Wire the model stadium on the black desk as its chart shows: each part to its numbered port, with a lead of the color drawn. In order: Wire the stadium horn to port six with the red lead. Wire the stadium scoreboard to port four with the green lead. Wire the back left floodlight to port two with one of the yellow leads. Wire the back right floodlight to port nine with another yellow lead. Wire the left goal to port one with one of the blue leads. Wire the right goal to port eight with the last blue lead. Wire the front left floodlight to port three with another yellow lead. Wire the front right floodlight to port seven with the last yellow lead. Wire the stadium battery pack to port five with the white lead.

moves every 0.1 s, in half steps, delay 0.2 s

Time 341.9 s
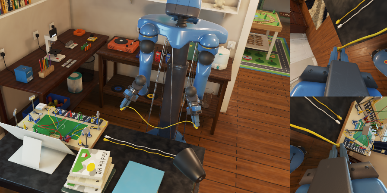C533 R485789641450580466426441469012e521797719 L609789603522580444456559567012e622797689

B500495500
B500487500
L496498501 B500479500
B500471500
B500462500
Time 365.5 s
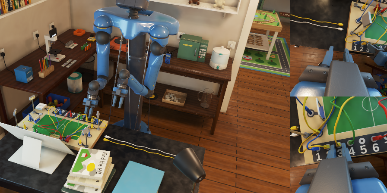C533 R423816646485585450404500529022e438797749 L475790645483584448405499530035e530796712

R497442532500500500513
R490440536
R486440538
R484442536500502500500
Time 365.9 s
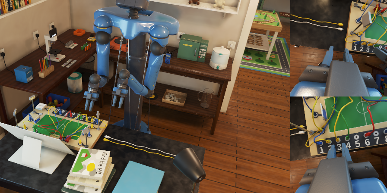C533 R423803653485585449404500529031e438797750 L475790645483584448405499530035e530796712

R487452531
R490468522
R493482512
hold
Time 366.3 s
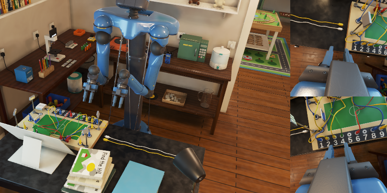C533 R420792661485585449404500529035e437797748 L475790645483584448405499530035e530796712

R500498500
hold
hold
B500501500
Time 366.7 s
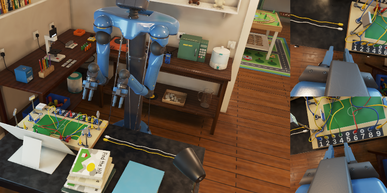C533 R420791661484585449404500529035e437797747 L475790645483584448405499530035e530796712

B500508500
B500517500
L506500498 B501527501
B501535501
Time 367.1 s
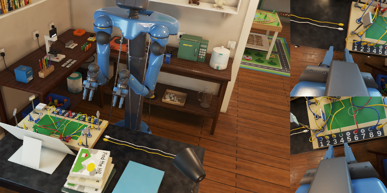C533 R422791661485585449404501529035e441797746 L477790644484584448405500530035e533796711

B501543501
B501549502
B501554502
B501558501
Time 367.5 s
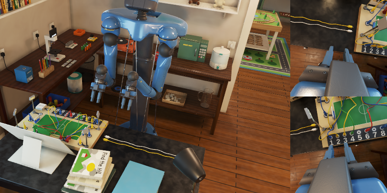C533 R441791654485585449404500529035e458797740 L496790638484584448404500530035e551796705

B502561501
B502562502
B502561502
B501560502
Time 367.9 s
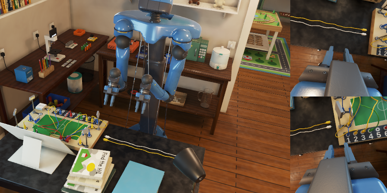C533 R467791646485585449404500529035e483797732 L521790629484584448404499529035e576796697

B501556501
B501552501
B501546501
B501540501
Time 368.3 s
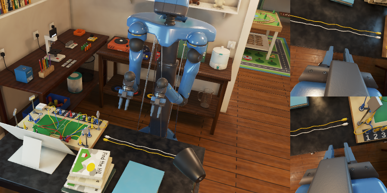C533 R491791638485585449404500528035e507797724 L546790622484584448404499529035e600796690

B501532501
B501523501
B500513501
B500505500
